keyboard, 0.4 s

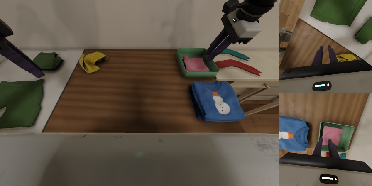R 333 283 387, 0 98 18, 1 -18 98, 24. L -380 252 250, -1 100 3, -65 -3 76, 22. Base. Head 0 58. Camera 422, 0 85 53, 100 0 0

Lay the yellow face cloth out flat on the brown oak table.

R> a12 r20 s13 i1 e2 j6 L> d12 f5 w25 q12
